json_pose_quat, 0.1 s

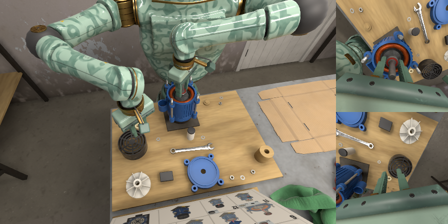R 499 -196 980, 0 0 -100, 60 -80 0, 27. L 352 -40 995, 0 0 -100, 79 -61 0, 33. Base. Camera 800 -112 1483, -59 2 -81, 7 100 -2
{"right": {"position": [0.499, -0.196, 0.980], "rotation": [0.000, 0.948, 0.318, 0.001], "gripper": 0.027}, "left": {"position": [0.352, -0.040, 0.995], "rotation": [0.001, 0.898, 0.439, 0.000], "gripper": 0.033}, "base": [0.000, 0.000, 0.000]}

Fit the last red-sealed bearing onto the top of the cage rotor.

{"right": {"position": [0.500, -0.196, 0.980]}, "left": {"position": [0.352, -0.040, 0.991], "rotation": [0.001, 0.899, 0.438, 0.001], "gripper": 0.000}}
